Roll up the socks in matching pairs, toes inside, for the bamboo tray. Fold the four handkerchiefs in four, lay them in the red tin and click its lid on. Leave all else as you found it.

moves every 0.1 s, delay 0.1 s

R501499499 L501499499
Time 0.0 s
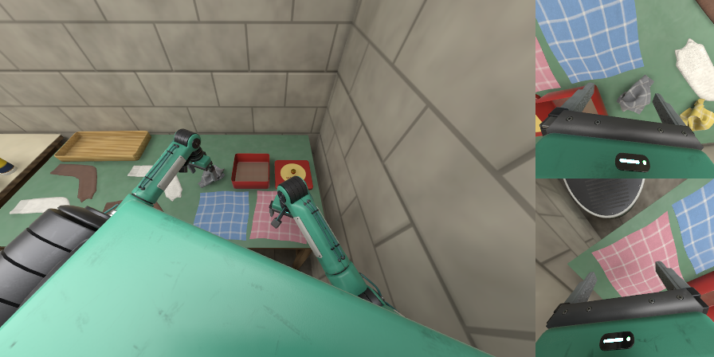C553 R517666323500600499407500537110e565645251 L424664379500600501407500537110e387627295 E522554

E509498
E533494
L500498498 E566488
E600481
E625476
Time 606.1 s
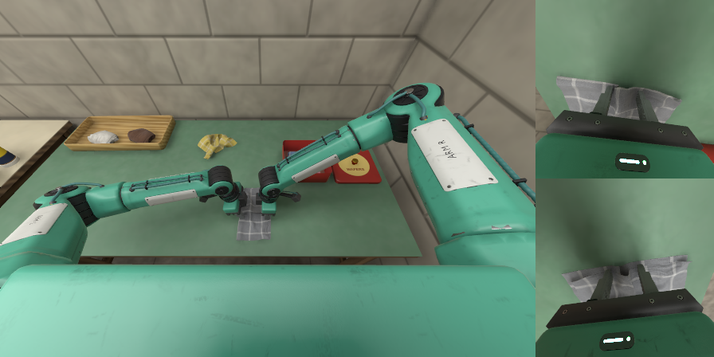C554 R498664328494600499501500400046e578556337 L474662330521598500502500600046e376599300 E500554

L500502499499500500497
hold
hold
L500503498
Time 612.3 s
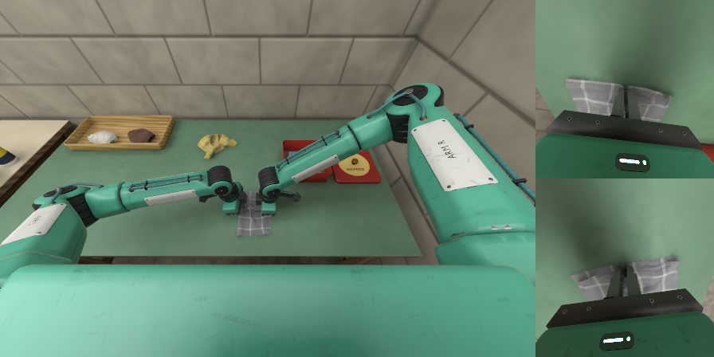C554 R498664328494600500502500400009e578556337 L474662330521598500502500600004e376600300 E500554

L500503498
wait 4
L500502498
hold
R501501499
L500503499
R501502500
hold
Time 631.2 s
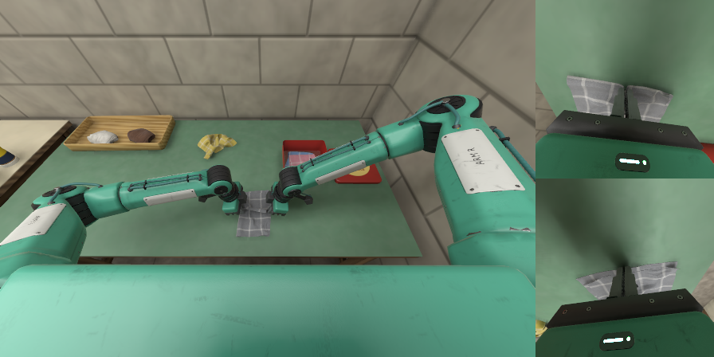C554 R502661328472596500501500400003e596559331 L474661329521598499502500600004e375599299 E500554

R500483499 L500481499
R500481499499500498500 L500480500500500501500
R503479501 L503479501
R506476502500500498500 L507477501
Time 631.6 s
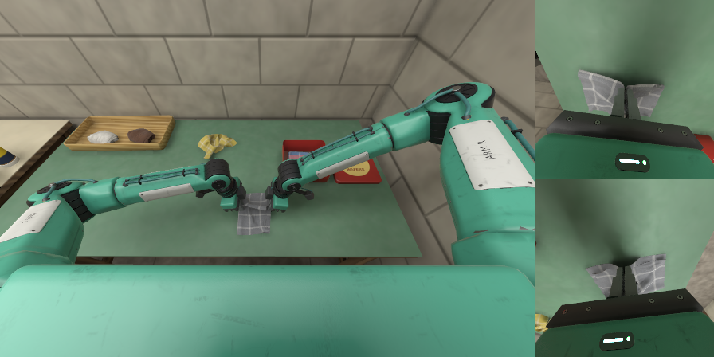C554 R502654328475597499501499400003e596553332 L474653329520598499502500600004e375597301 E500554

R511474503500500497500 L511473503500500501500
R515471504500500497500 L515471504500499501500
R518469506500500497500e514474492 L519468506500499501500
R520468507500500497500e516474490 L521468506500499501500
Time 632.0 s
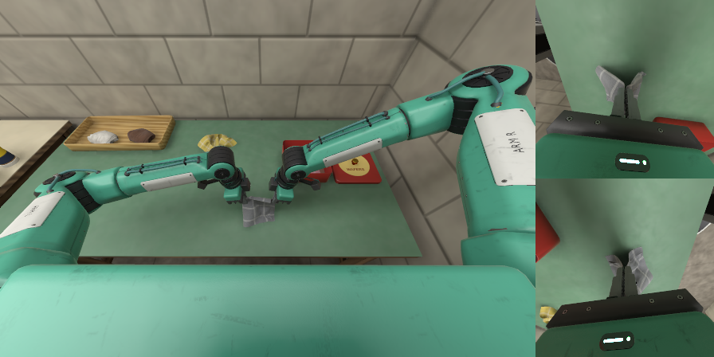C554 R506644330478597499501500400003e600544330 L478644331520598499502500600004e379593306 E500554

R520468507500500497500e516477489 L521468507500499501500
R521469507500500497500e519479487 L521469507500499501500
R519472506500500497500 L520472506500499501500
R517475506 L518475506
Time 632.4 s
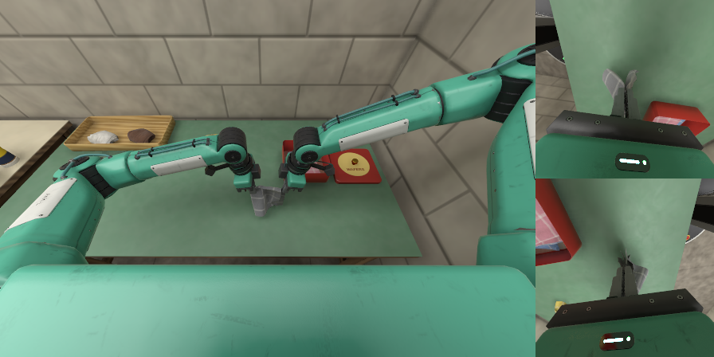C554 R514631333482598499501500400003e607534325 L487630334518598499500501600004e387589315 E500554

R514481504500500498500 L514481505500499501500
R510486503 L510486502
R504492501 L505492501
hold
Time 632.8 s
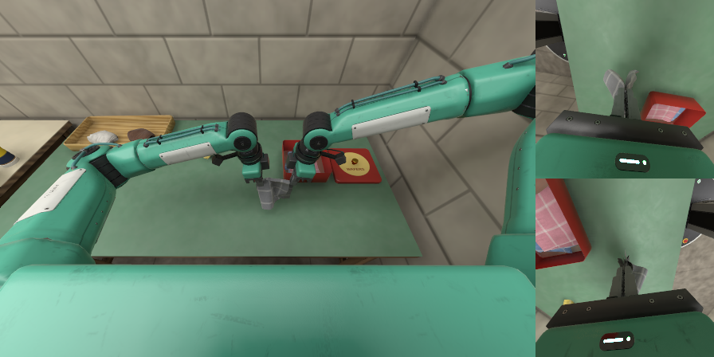C554 R520622336484599499501500400003e612529321 L493622336517599499499501600004e394586321 E500554

hold
R500500499
hold
hold
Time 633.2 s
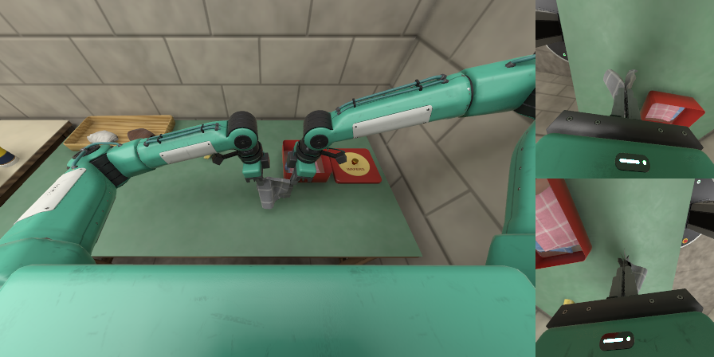C554 R520622336484599499501500400003e613529321 L493621336517599499499501600004e395585321 E500554

hold
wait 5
R509499502497500499500 L509499502498500500500
R519500505494500498500 L518499505495500499500
R529500509492500497500e514504492 L528499508492500499500
